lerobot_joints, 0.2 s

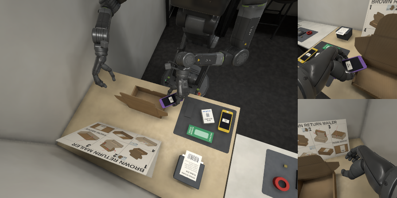R joints 52 49 -51 94 48 -53 73, 599 -227 1024, 21 54 -82, 93 -37 0, 40, tips 15 19 124, 21 74 126, 4 75 125, -12 75 122, -27 77 109. L joints 21 13 -41 106 -17 -86 102, 500 88 914, 43 -34 -84, -62 -78 0, 36, tips 15 -11 124, 15 -79 125, 6 -45 62, -10 -42 56, -22 -42 51. Torso joints 385. Base. Camera 764 217 1637, -27 -31 -91, -50 86 -14
{"right_j1.pos": 52.2, "right_j2.pos": 48.8, "right_j3.pos": -51.5, "right_j4.pos": 93.7, "right_j5.pos": 48.4, "right_j6.pos": -52.8, "right_j7.pos": 73.3, "right_grip.pos": 42, "right_thumb_x.pos": 15.1, "right_thumb_y.pos": 19.2, "right_thumb_z.pos": 124.1, "right_index_x.pos": 20.9, "right_index_y.pos": 74.4, "right_index_z.pos": 125.6, "right_middle_x.pos": 4.1, "right_middle_y.pos": 74.7, "right_middle_z.pos": 125.3, "right_ring_x.pos": -12.4, "right_ring_y.pos": 75.2, "right_ring_z.pos": 121.8, "right_little_x.pos": -27.4, "right_little_y.pos": 76.9, "right_little_z.pos": 109.1, "left_j1.pos": 20.7, "left_j2.pos": 12.7, "left_j3.pos": -40.6, "left_j4.pos": 106.3, "left_j5.pos": -16.8, "left_j6.pos": -86.5, "left_j7.pos": 102.3, "left_grip.pos": 37, "left_thumb_x.pos": 14.9, "left_thumb_y.pos": -11.1, "left_thumb_z.pos": 124.4, "left_index_x.pos": 15.1, "left_index_y.pos": -78.7, "left_index_z.pos": 125.4, "left_middle_x.pos": 6.2, "left_middle_y.pos": -44.6, "left_middle_z.pos": 62.4, "left_ring_x.pos": -10.3, "left_ring_y.pos": -42.2, "left_ring_z.pos": 55.9, "left_little_x.pos": -21.8, "left_little_y.pos": -41.9, "left_little_z.pos": 51.1, "t1.pos": 384.9, "forward.pos": 0.0, "left.pos": 0.0, "turn_left.pos": 0.0}

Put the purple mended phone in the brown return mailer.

{"right_j1.pos": 52.2, "right_j2.pos": 48.8, "right_j3.pos": -51.4, "right_j4.pos": 93.8, "right_j5.pos": 48.4, "right_j6.pos": -52.8, "right_j7.pos": 73.3, "right_grip.pos": 42, "right_thumb_x.pos": 15.1, "right_thumb_y.pos": 18.4, "right_thumb_z.pos": 124.4, "right_index_x.pos": 20.9, "right_index_y.pos": 74.3, "right_index_z.pos": 125.7, "right_middle_x.pos": 4.1, "right_middle_y.pos": 74.6, "right_middle_z.pos": 125.4, "right_ring_x.pos": -12.4, "right_ring_y.pos": 75.1, "right_ring_z.pos": 121.7, "right_little_x.pos": -27.4, "right_little_y.pos": 76.7, "right_little_z.pos": 109.1, "left_j1.pos": 23.5, "left_j2.pos": 14.0, "left_j3.pos": -42.5, "left_j4.pos": 104.5, "left_j5.pos": -10.1, "left_j6.pos": -80.3, "left_j7.pos": 97.3, "left_grip.pos": 21, "left_thumb_x.pos": 15.9, "left_thumb_y.pos": -32.2, "left_thumb_z.pos": 121.5, "left_index_x.pos": 17.2, "left_index_y.pos": -57.7, "left_index_z.pos": 121.4, "left_middle_x.pos": 6.2, "left_middle_y.pos": -44.6, "left_middle_z.pos": 62.3, "left_ring_x.pos": -10.1, "left_ring_y.pos": -42.1, "left_ring_z.pos": 56.1, "left_little_x.pos": -21.4, "left_little_y.pos": -41.9, "left_little_z.pos": 51.2, "t1.pos": 384.9, "forward.pos": 0.0, "left.pos": 0.2, "turn_left.pos": 0.0}
